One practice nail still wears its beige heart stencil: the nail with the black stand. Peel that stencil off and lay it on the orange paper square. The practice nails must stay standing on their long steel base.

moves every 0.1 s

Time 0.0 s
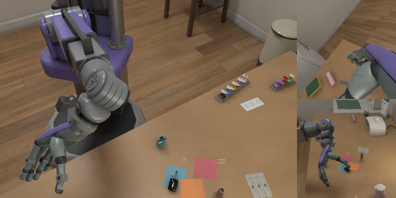C548 R444634313483548414417540539093t515490622i521603619m504605623r487605619l472601598e468609369

R499499501
R499497501
R499490501e500491500
R499482500e500483499
R499474500e500475499
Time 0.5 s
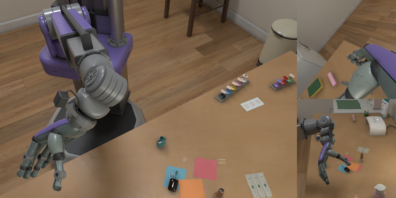C548 R444630313483548414417540539093t515490622i521603619m504605623r487605619l472602598e468606369

R499470501e501472500
R499471501e501473500
R499476501e501477500
R499476501e501477500
R499476501e501477500
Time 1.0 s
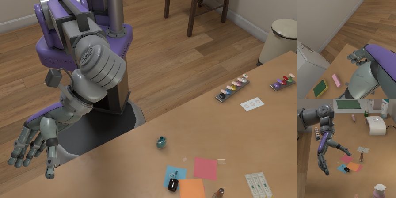C548 R444617313483548414417540539093t515490622i521603619m504605623r487605619l472602598e468593369

R500477501e501478500
R499484500e501484500
Re501492500
R499497501
hold
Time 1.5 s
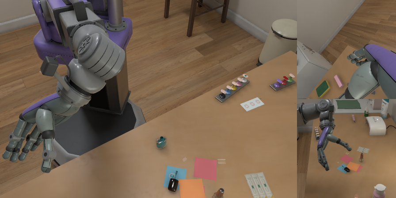C548 R444612313483548414417540539093t515490622i521603619m504605623r487605619l472602598e468587369

hold
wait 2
Rm500499500
Ri498500500m500485501r500493502l500498501
Ri496500500m500461494r500464501l501481507
Ri495500500m501442477r501442485l504457503
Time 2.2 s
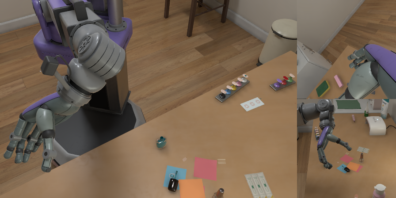C548 R444612313483548414417540539086t515490622i518603619m504578622r487584623l472591603e468587369

Rm502448466r503439464l509439482
Rm502470470r504461461l509451468
Ri499500500r503483472
Rm501497493l503493484
Rr500499494l502498494
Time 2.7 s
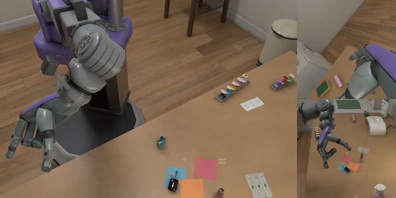C548 R444612313483548414417540539065t515490622i516603619m506537587r491531580l481533573e468587369

R504500504501497501500t500504500i500497501l501499497
R511502510503493503500t500508500i500494502r500500498
R523505520504490504500t500510500i500491503l501500499
R535507528505489504500t500510499i499490502
R542509534505489504500t500510496i499490497
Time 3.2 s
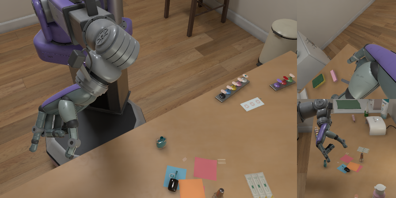C548 R455614321491552415410533529047t515502622i515592621m506536587r491532578l481532571e473589377

R543511536505489504500t500511489i500490492
R543512537505489504500t500510487i500490487
R542512537506489505500t501510489i501490487
R542513538506489505500t501509492i501490491
R542514538506489504500t501510495i502490496
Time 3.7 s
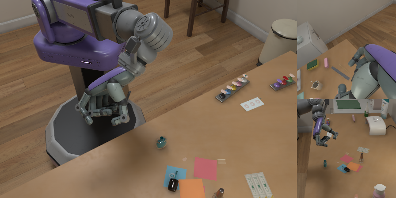C548 R476621340502559419404523515023t516519606i516576606m507536587r491532578l481532571e486594395

R541515538506488504500t501510497i501491499
R540515538506488504500t501510498
R540515539506489504500t501503499i501495499
R540516540505489504500t501501499i501496499
R540517539505489504500
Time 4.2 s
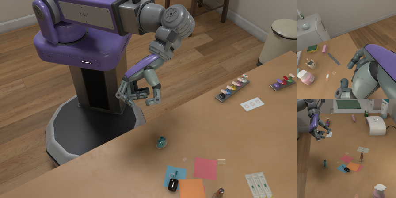C548 R496629359512566426401515498009t518527604i518567605m507536587r491532578l481532571e498599413

R539518539506488504500t500502500i500498500
R538517539506488504500i499500500
R538518540506488504500t500503499i501496498m500500499r500499499l501500499
R538519540506489504500t500500501i500499500m499500500r500500499l501500500
R537520540506489504500t500501500i500498500
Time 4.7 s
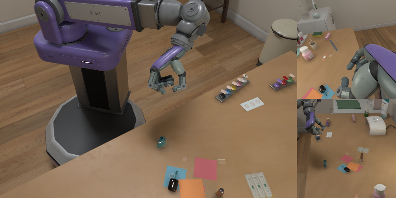C548 R515638379519573435402508480006t518530604i518564604m506536586r491531578l482532570e509605429

R537520540506489504500i500501501m500500501r500500501
R536521540506489504500t500501500r500500501
R536522540506488504500i500501500
R535523540506488504500r500500499
R535523540506488504500
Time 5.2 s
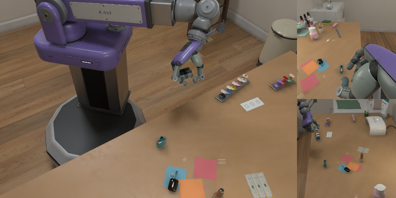C548 R533649399525580446407503463005t518531604i518565605m506536587r492531578l482532571e520612445

R535524539506489504500
R535524538506489504500
R534526538506489504500
R534527538506488504500
R533529537506488505500
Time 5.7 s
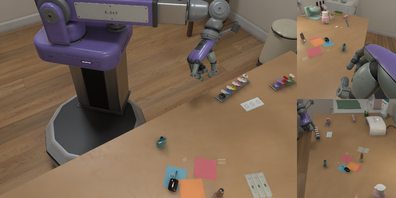C548 R550662419527586458416500446005t518531604i518565605m506536587r492531578l482532571e532620460

R532531535506488505500
R532535533506489504500
R528534527505491503500
R521530519
R513523510
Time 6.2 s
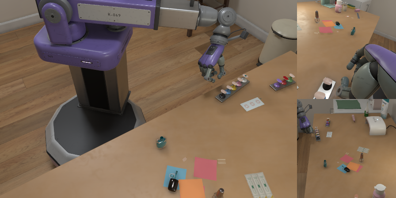C548 R563678432527590467424499436005t518531604i518565605m506536587r492531578l482532571e543632470

R508517503
R504511500
hold
hold
R499499499
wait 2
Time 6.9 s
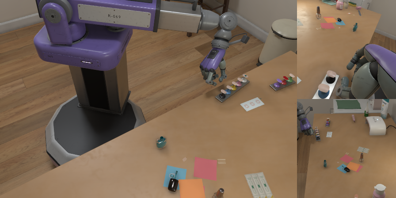C548 R565682433527591467424500435005t518531604i518565605m506536587r492531578l482532571e545636471

hold
hold
R498498499
hold
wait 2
R503498496505501502500
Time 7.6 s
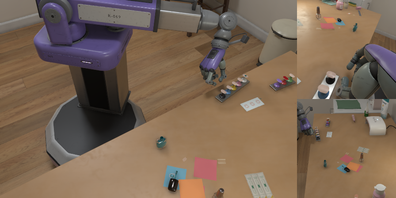C548 R565682432527591468424500435005t518531604i518565605m506536587r492531578l482532571e545636471

R507498493509502505500
R509498490511502506500
R508500490511502506500
R507502490512502506500
R507504491512502507500
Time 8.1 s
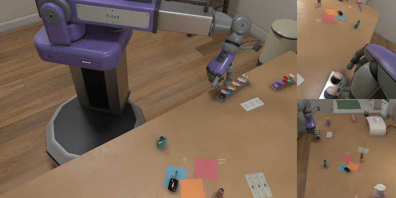C548 R569683429516597484421503439005t518531604i518565605m506536587r492531578l482532571e554632461

R506506492511502507500
R504507494511502506500
R502507496511502506500
R501507498511502506500
R500506499507501504500
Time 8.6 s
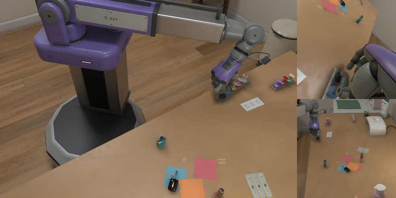C548 R570687427505600502419505442005t518531604i518565605m506536587r492531578l482532571e563633451

R499504499
R499502500
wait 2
R499499500
hold
R499499500500500501500
R498499500499500502500
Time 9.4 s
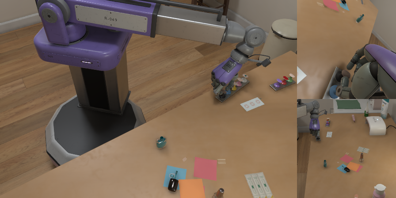C548 R570688427504600503419505442005t518531604i518565605m506536587r492531578l482532571e564634450

R498499500498500503500
hold
hold
hold
R500500499501500498500
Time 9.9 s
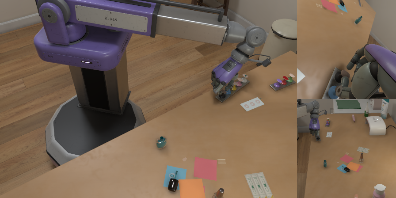C548 R570687427502600501419502442005t518531604i518565605m506536587r492531578l482532571e565635451

R500500499502500497500
hold
hold
Rt500501500i500499500
Rt500505500i500496499
hold
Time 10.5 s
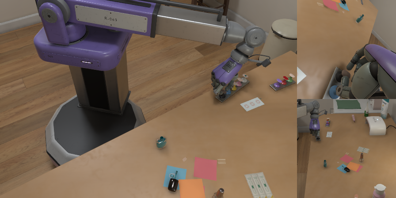C548 R570688427504600503419505442002t518533604i518563604m506536587r492531578l482532571e564634450

Ri501496499
Rt500498500i501496500
Ri501496500
Ri500496500
Rt500500499i499500500m500500499
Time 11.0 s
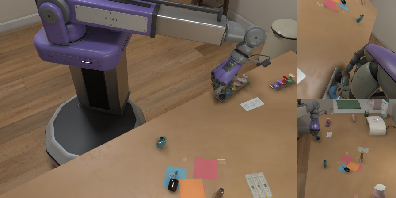C548 R570688427504600503419505442000t518532604i519558604m506536587r492531578l482532571e564634450

Rt500502500i500500499m500500498r500499498l501500499
Rt500502500m500499498
Rl501500498
Rm500499499r500500498
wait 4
R499498500
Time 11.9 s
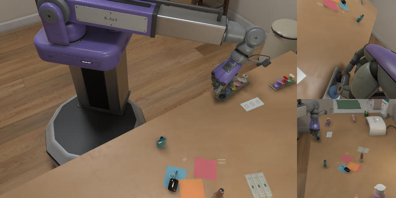C548 R570688427504600503419505442000t518534604i519558603m506535585r492531576l482532568e564634450

hold
R499497500
R499497499m500500499
hold
Rt500503500i500498500m500501502r500500502l500501503
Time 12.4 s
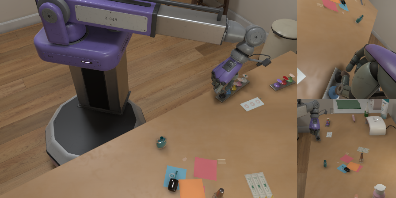C548 R570687427504600503419505442000t518534604i519558603m507535584r492531576l482532568e564634450

R499499500t500505500i500496500
Rt500505500
Rt500504500i501496500
Rt500503500i500498499
Rt500503500
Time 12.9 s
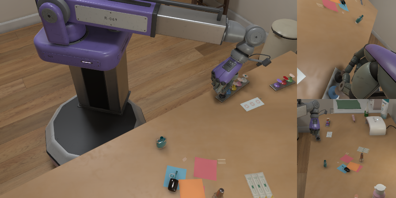C548 R570687427504600503419505442000t518540604i520553603m507536586r492531578l482532571e564634450

hold
Rt500503500
R500499500i500499500
R501499501t500503500
Rt500498499l501500500
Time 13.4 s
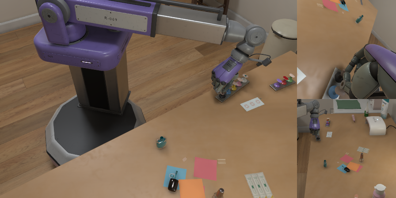C548 R570687427504600503419505442000t517542604i519554603m507536586r492531578l482532571e564633450

R500499501m500500499r500500498l501500499
hold
Rt500500499i500499499m500499498r500500498l500500499
Rr500500498l500500499
hold
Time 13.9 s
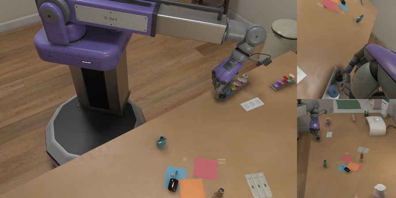C548 R571687428504600503419505442000t517540604i520553602m507535585r492531577l482532569e564633450

hold
R500499500l501500500
R501499501
hold
R501499501
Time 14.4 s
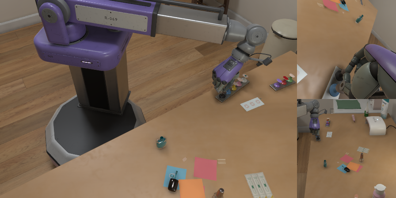C548 R571687428504600503419505442000t517540603i520553602m507535584r492531576l482532568e564633450

hold
hold
hold
hold
R499498500
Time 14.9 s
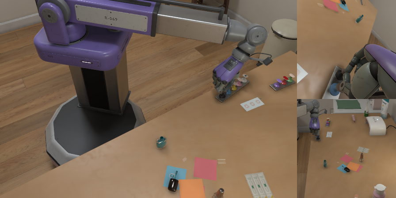C548 R571687428504600503419505442000t517540603i520553602m507535584r492531576l482532568e565633451

hold
R499498500
R500498500
hold
hold
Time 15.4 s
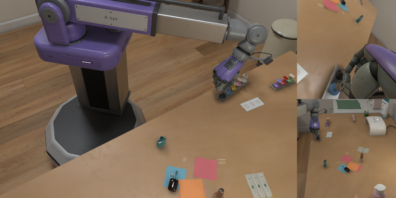C548 R572686428504600503419505442000t517540603i520553602m507535584r492531576l482532568e565633451

hold
hold
R498498499
R498497499
hold
R499498500
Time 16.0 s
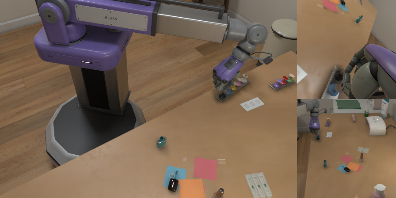C548 R571685428504600503419505442000t517540603i520553602m507535584r492531576l482532568e565632451

hold
hold
hold
R499500499i500501500
R498501499t500497502i499505502m500500501r499500500l500500501
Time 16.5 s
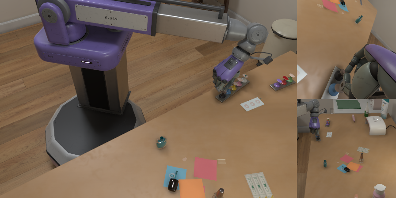C548 R571686428504600503419505442000t517540603i520553602m507535584r492531576l482532568e565632451

R498501498t500493501i499510502m500501502r499500501l500500502
R497501498t500491501i498511502r500500502
R497501498
R498502499
R498502499
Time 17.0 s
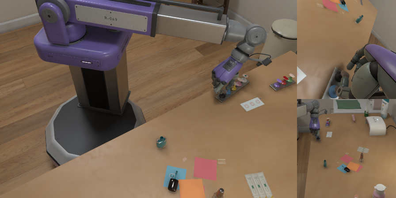C548 R571687427504600503419505442005t517531605i518565605m507536586r492531578l482532570e564633450

R498501499t500500499
Rt500500499
hold
hold
hold
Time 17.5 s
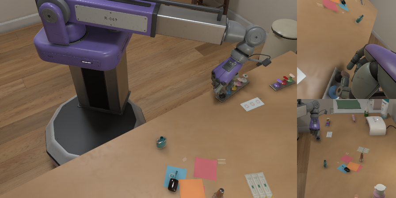C548 R570687427504600503419505442005t517531604i518565605m507536586r492531578l482532570e564634450

R499500500502500497500
R499500500504500494500
R499500499505500492500
R499500499505500493500
R499500499504500495500
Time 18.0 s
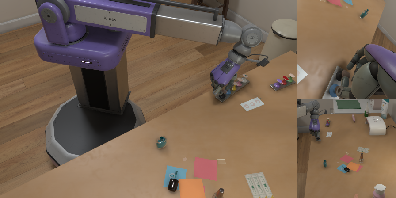C548 R571688427513599509420516443005t517531604i518565605m507536586r492531578l482532570e560632448

R499499500
hold
hold
hold
Rt500502500i500498500
R499499499t500505500i501496499
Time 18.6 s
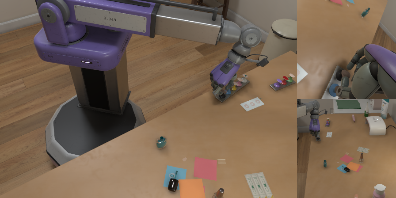C548 R571687427514598510420518443005t517531604i518565605m507536586r492531578l482532570e559632447

Ri501495499
Ri501495499
Ri500496499
Rt500501500i500496499
Rt500499500i500496499
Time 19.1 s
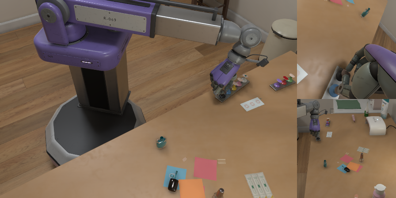C548 R571687427514598510420518443000t517535604i519559604m507536586r492531578l482532570e559632447

Rt500497500i501496499
Ri501496499
Rt500502499i500500499r500500499
Ri499501500m500499499r500500498l501500499
Rm500499498
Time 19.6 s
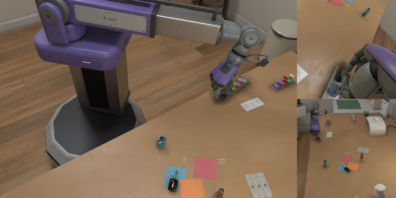C548 R571687427514598510420518443000t518534604i519557603m507536586r492531578l482532570e559632447

hold
hold
hold
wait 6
R498499499
hold
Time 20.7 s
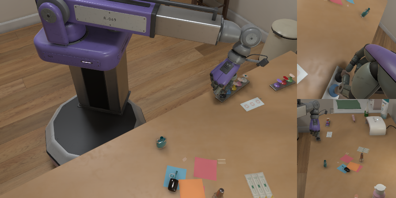C548 R570687427514598510420517443000t518535604i519558604m507535585r492531577l482532569e559632447

hold
R499498499
hold
R498497499
R498497499
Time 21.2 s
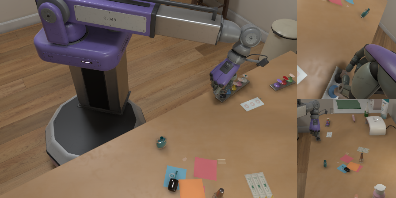C548 R570687427514598510420518443000t518535604i519558604m507535585r492531577l482532569e558631446

hold
hold
R500499500
hold
hold
R498496498499499501500
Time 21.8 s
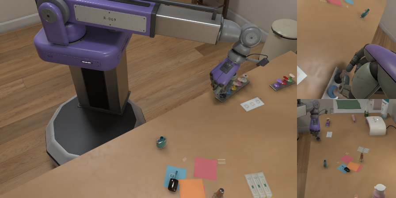C548 R570686427514598510420517443000t518535604i519558604m507535585r492531577l482532569e558631446

R497493495499498501500
R494489489499497501500
R491487483499497501500
R487486474498497502500
R484486465498497502500
